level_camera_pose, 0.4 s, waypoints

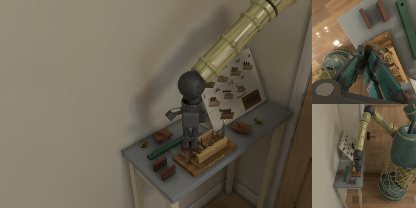R 88 635 749, 0 100 0, 14 0 99, 11. Camera 805, -3 53 85, 100 6 0
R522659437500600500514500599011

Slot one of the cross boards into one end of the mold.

R527655450500600501565499576000
